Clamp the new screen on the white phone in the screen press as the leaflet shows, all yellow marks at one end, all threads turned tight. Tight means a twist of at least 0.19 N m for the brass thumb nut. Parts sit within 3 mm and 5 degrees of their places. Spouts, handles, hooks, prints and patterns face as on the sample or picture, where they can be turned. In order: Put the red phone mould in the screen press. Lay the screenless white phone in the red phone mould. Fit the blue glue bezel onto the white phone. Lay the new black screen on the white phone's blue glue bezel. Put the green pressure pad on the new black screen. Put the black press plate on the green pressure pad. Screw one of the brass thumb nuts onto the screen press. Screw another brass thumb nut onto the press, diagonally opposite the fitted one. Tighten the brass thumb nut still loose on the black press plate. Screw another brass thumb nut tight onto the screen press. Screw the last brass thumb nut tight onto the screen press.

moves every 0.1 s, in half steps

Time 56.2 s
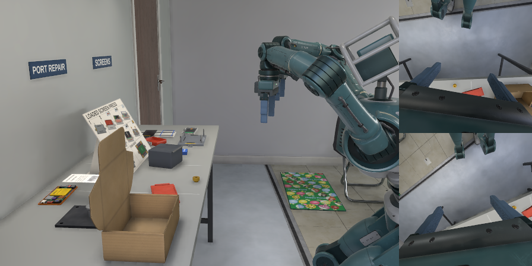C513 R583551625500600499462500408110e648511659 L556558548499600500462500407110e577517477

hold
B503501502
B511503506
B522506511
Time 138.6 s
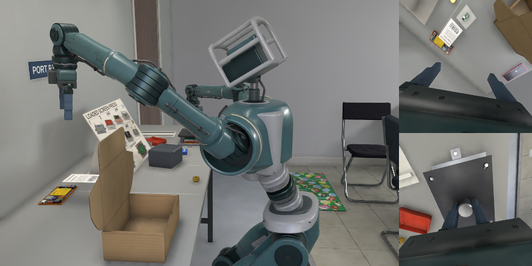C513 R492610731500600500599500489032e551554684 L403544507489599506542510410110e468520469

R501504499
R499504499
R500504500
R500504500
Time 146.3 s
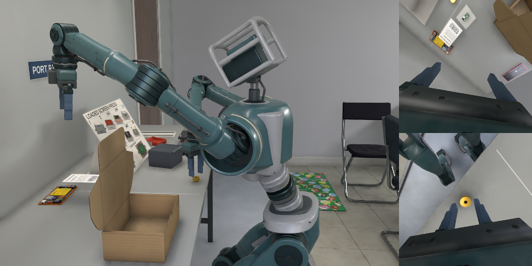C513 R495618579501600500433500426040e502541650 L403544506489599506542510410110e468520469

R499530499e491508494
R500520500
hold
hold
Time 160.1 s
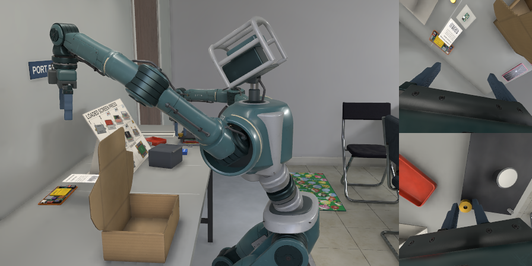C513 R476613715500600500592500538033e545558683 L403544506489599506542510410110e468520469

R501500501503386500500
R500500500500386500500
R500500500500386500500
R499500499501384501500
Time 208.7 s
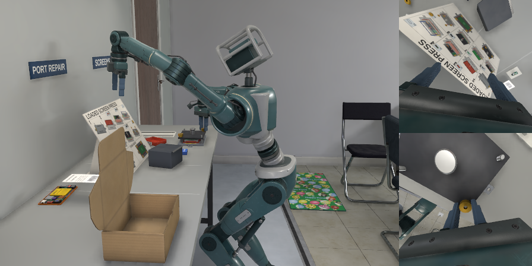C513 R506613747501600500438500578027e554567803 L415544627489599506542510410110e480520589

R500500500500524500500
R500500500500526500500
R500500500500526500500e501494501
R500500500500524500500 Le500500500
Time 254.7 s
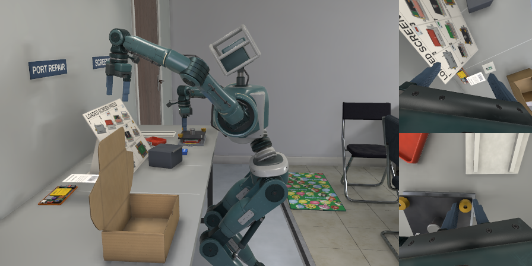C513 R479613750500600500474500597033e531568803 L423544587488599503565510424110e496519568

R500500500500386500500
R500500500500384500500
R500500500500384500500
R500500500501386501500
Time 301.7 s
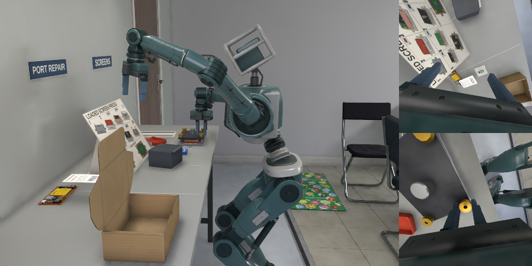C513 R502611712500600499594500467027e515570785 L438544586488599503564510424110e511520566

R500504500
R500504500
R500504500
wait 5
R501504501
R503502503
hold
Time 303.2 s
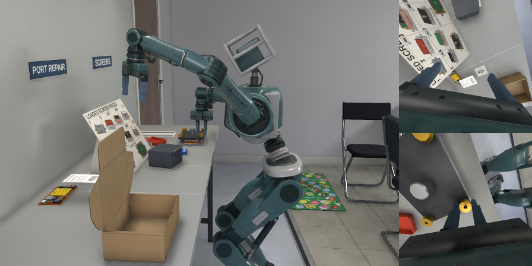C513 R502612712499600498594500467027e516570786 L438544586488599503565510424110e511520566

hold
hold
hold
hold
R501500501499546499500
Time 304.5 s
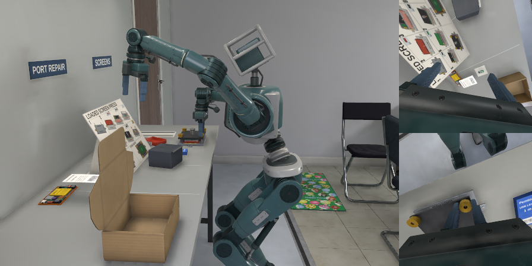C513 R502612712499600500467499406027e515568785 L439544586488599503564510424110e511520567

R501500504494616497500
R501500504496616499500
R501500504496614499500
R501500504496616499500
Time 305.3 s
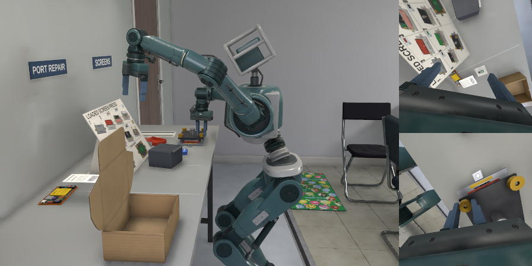C513 R502612712498600498410500543027e516565786 L439544586488599503564510424110e511520566

R503500503499614496500e503488503
R503500503497616494500
R503500503496616493500
R503500503494616494500
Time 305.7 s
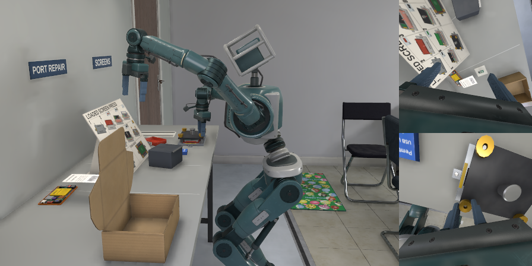C513 R502612712498600499471501596027e516563786 L438544586488599503564510424110e511520567

R503500503494616494500
R503500503494614494500
R503500503496610496500e507490507
R503500503496582496500
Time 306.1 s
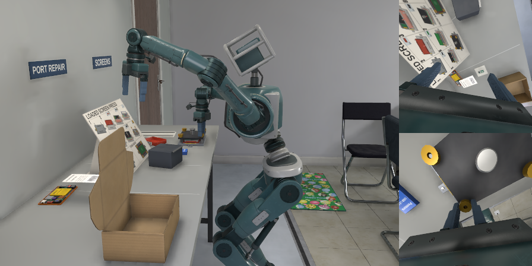C513 R502612712499600499550501586027e516562786 L438544586488599503564510424110e511520567

R503500503496546499510
R503500503497520500506
R503500503497506500500
hold
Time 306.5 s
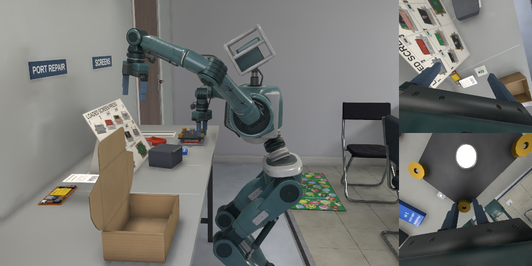C513 R503612712499600498568502574033e517562787 L439544586488599503564510424110e511520566

R500500500499492499500
R500500500500454500500
R500500500501412501500
R500500500501390504500
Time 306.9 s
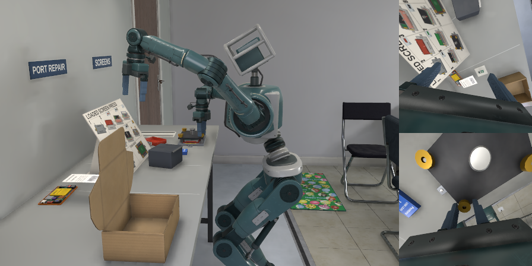C513 R503612712500600498541502591033e517563787 L438544586488599503564510424110e511520566

R499500499501386504500e499504499
R500500500503384503500
R500498500503386503500
R499500501501384501500
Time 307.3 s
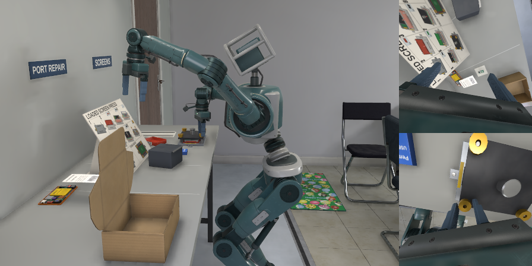C513 R503612712499600498460501592033e517564786 L438544586488599503564510424110e511520566

R499500501500384503500e503504500
R500500500501386504500
R500500500501384504500
R500500500503384503500
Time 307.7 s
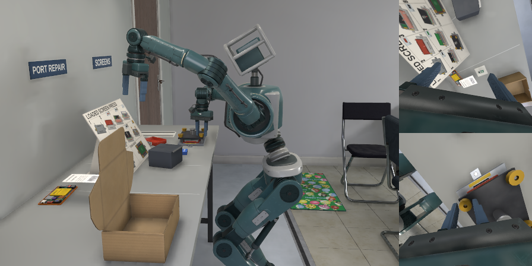C513 R503612712499600498405500531033e517566787 L439544586488599503564510424110e511520566

R500500500503386503500e499502499
R501500499503384503500
R500500500501384501500
R500500500501384501500
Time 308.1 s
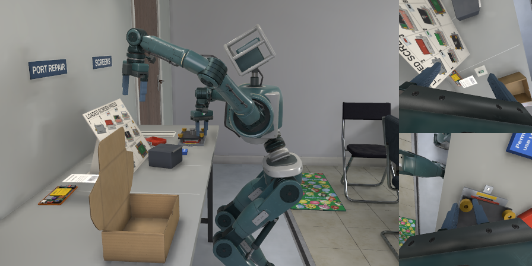C513 R503612712499600498413498451033e516567786 L439544586488599503564510424110e511520566

R500500500503386503500
R500500500503386503500e497500497
R500500500503386503500
R500500500503384503500
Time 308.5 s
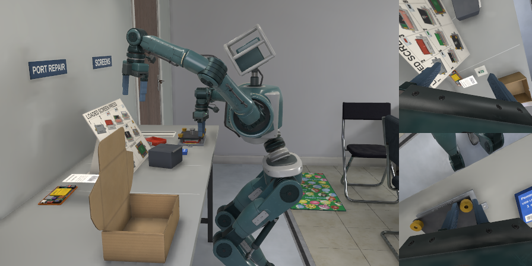C513 R503612712499600498479498402033e516568786 L439544586488599503564510424110e511520566

R500500500501386501500
R500500500501386501500
R500500500501386504500e501502501
R500500500501386504500
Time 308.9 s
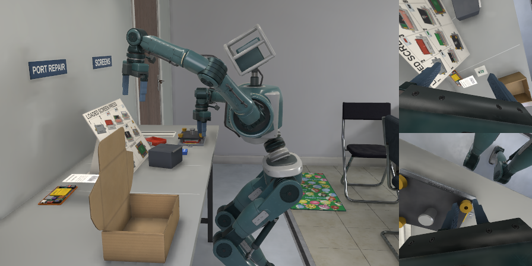C513 R503612712499600498558499418033e516569786 L438544586488599503564510424110e511520566

R500500500503392503500
R500500500501420501500
R500500500501456501500
R500500500500482500500
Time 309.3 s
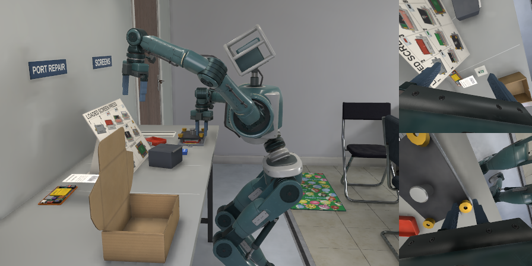C513 R503612712499600498593500463033e516571786 L439544586488599503564510424110e511520567

hold
R500500500500500500500
R500500500500500500486
hold
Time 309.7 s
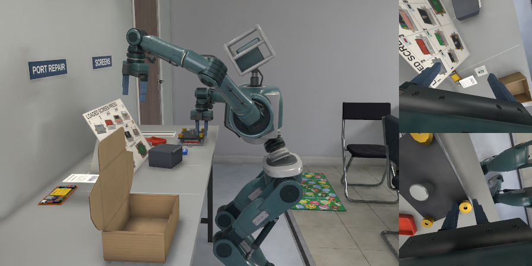C513 R503612712499600498594500466029e516571786 L439544586488599503564510424110e511520567

hold
R500500500
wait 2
R500500500499546499490e503490503
R500500500499594499500
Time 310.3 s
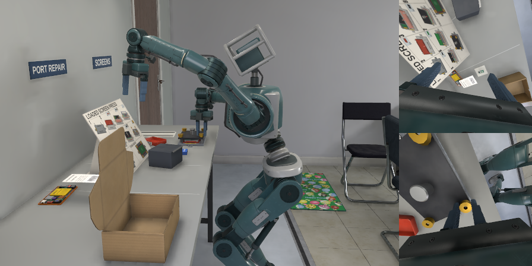C513 R503612712499600498590500455026e516570786 L439544586488599503564510424110e511520566

R500500500497614497500
R500500500496614496500
R499500501496614496500
R499500501496616496500e504490504
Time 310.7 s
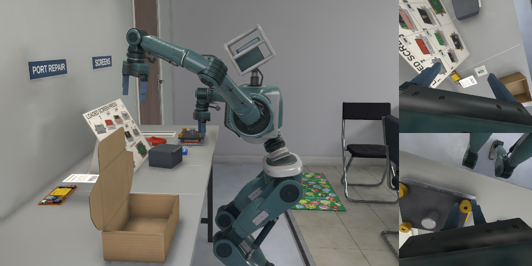C513 R503612712499600499528500404026e515569785 L439544586488599503564510424110e511519566

R499500501494618497500
R497500503494616497500
R497500503494616497500
R499500504496616499500
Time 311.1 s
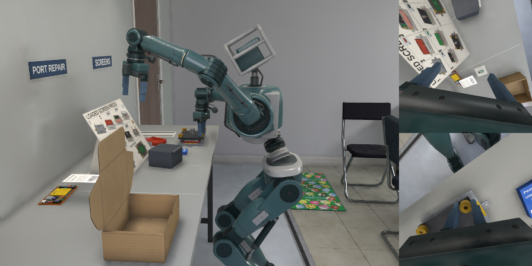C513 R503612711500600499447499415026e515567785 L439544586488599503564510424110e511520566

R499500504496616499500
R500500506497614500500e510488507
R500500506499614499500
R500500506499616499500
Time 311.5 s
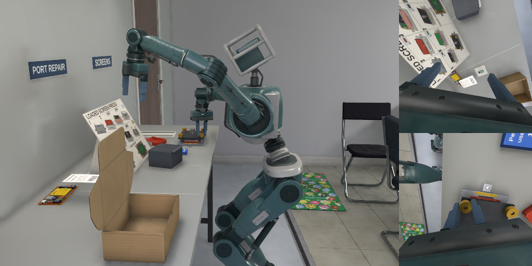C513 R502612711499600498402499483026e516566786 L438544586488599503564510424110e511520566

R502500507497616497500
R502500507499616496500
R503500506500616494500
R503500506498616493500e503490503
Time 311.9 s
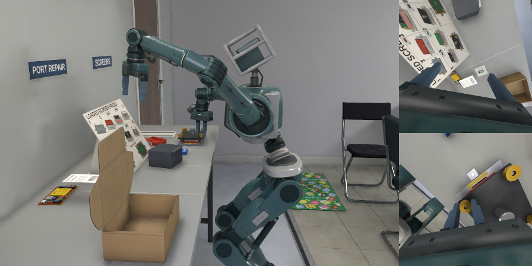C513 R502612711498600498421499561026e516565786 L438544586488599503564510424110e511520567

R503500506497616494500
R504502504497616494500
R504502504494614494500
R504502504494614494500e510492507
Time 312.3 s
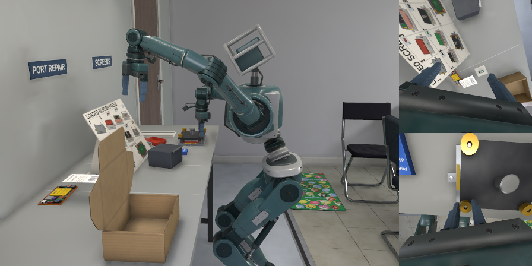C513 R502612712498600499493501600026e516564786 L438544586488599503564510424110e511519566

R506500503496614496500
R506500503496614496500
R504500501494616497500
R504500501494608497500
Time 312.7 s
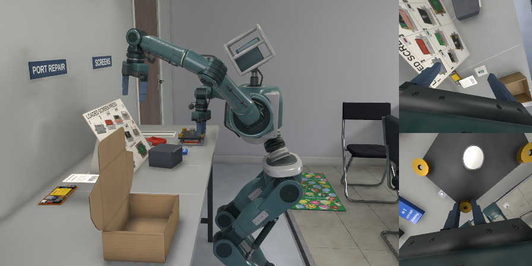C513 R502612712499600499562502579026e516562786 L438544586488599503564510424110e511520566

R504500501496576499500
R504500501499538499510
R503500500499514499507
hold
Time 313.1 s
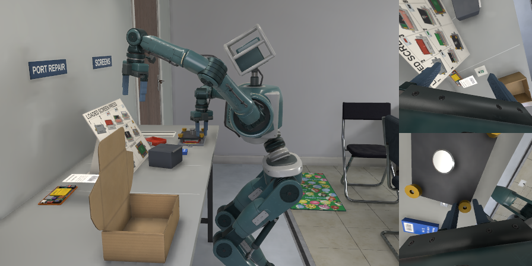C513 R503612712499600498591501542034e517562787 L439544586488599503564510424110e511520566

R500500500
R500500500500492500500
R500500500501454501500e500494500
R500500500503412503500
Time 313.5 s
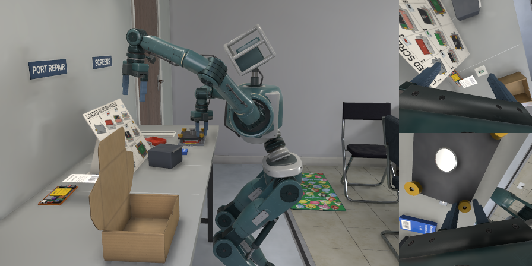C513 R503612712499600498584502554033e517562787 L439544586488599503564510424110e511520566

R500500500501392504500
R500500500500386503500
R500500500501386501500
R500500500503384503500e499500499
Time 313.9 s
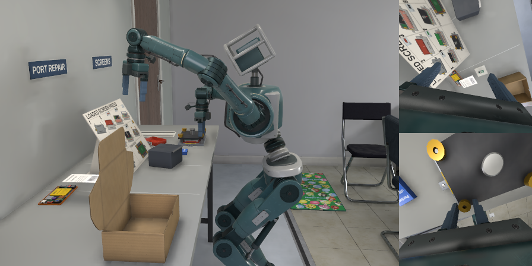C513 R503612712499600498519503598033e517564787 L439544586488599503564510424110e511520566

R500500500503386503500
R500500500503384503500
R500500500501386501500
R500500500500384503500
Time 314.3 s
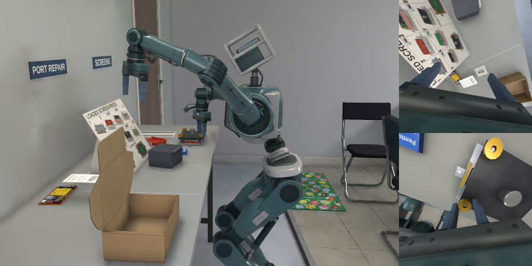C513 R503612712499600498441501580033e516565786 L438544586488599503564510424110e511520566

R500500500500384503500
R500500500501386504500e501500501
R500500500503386503500
R500500500503384503500
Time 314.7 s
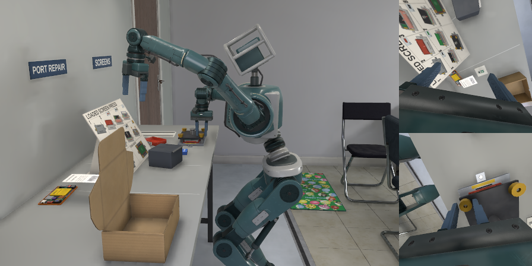C513 R503612712499600498400499510033e517565786 L439544586488599503564510424110e511519566

R500500500503384503500
R500500500503384503500
R500500500501386501500e499504501
R500500500501386501500
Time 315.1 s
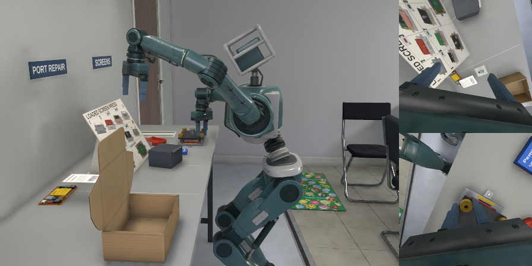C513 R503612712499600498420498441033e516567786 L439544586488599503564510424110e511520566

R500500500501384504500
R500500500501386504500
R500500500503386503500e500502503
R499500501503386503500
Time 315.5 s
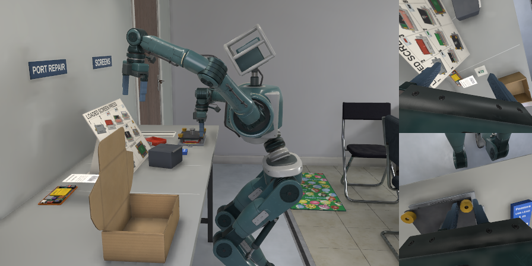C513 R503612712499600498490498401033e516569786 L439544586488599503564510424110e511520566

R500500500503384503500
R500500500503386503500
R500500500503386503500e499504499
R500500500501390501500
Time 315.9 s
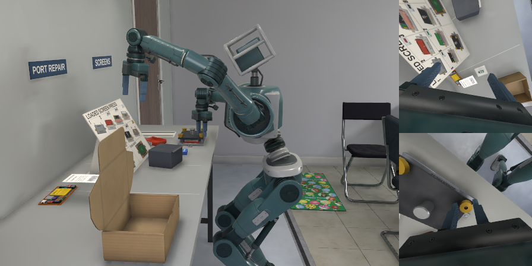C513 R503612712499600498575499433033e516570786 L438544586488599503564510424110e511520566

R500500500501424501500
R500500500501460501500
hold
hold
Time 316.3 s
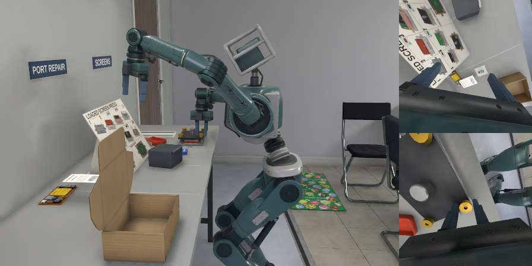C513 R503612712499600498594500465033e516570786 L439544586488599503564510424110e511520566

R500502500500500500500
R500500500500500500486
R500500500
hold
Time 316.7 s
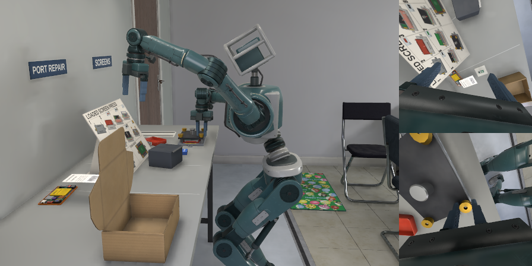C513 R503612712499600498594500465027e516570786 L438544586488599503564510424110e511520566

hold
hold
R500500500500500500491
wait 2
R500500500499546499500
R500500500497592497500e501492499
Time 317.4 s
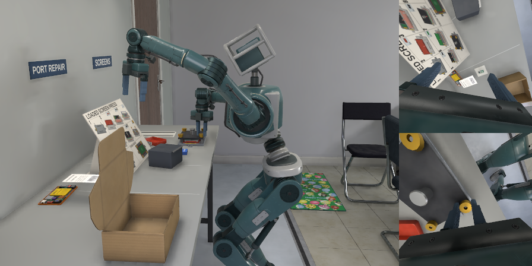C513 R503612712499600498589500454026e516570786 L439544586488599503564510424110e511520566

R500500500497612497500
R500500500496616496500
R499500501496616496500
R499500501494616497500e506492503
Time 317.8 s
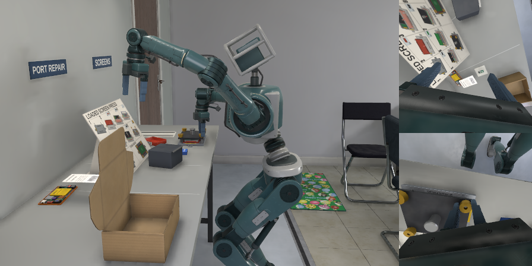C513 R503612712499600499517500402026e515569785 L439544586488599503564510424110e511520566

R499500501494618497500
R497500503494618497500
R497500503494616497500
R499500504496616499500e509492508
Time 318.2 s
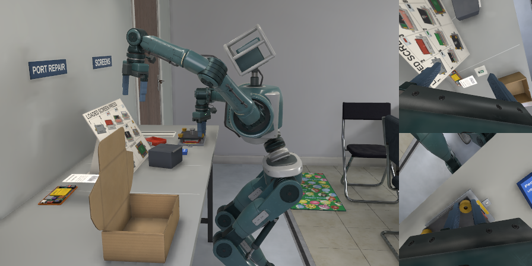C513 R503612711500600498438499422026e515568786 L439544586488599503564510424110e511520566

R499500504497616500500
R499500504499616499500
R500500506499616499500
R500500506499616499500e506492506
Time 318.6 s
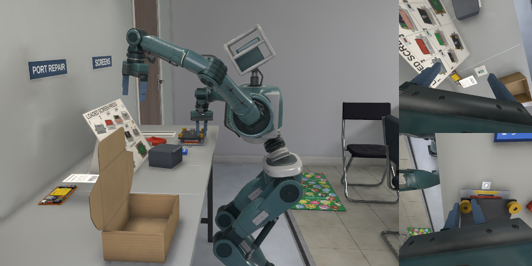C513 R502612711499600497400499494026e516567786 L438544586488599503564510424110e511520566

R502500507499614496500
R502500507499614496500
R503500506497616494500e506488503
R503500506497614494500
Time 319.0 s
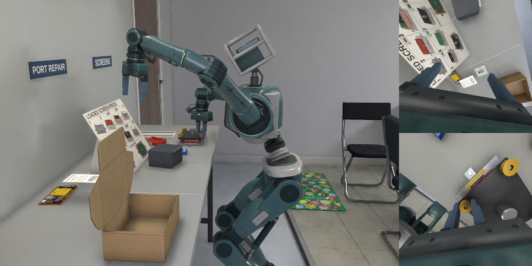C513 R502612711498600498428500570026e516565786 L438544586488599503564510424110e511520566

R503502506497616494500
R504502504497616494500
R504502504497616494500
R504502504494616494500
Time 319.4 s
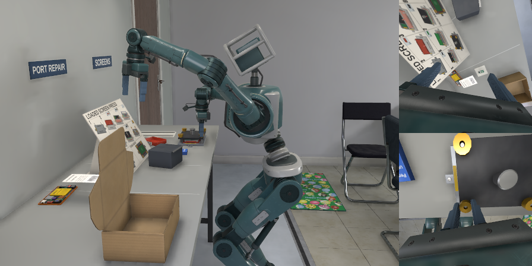C513 R502612712498600499504501600026e516564786 L438544586488599503564510424110e511520566

R506502503496616496500e507494507
R506502503496614496500
R504502501496616496500
R504502501496608496500e507492504
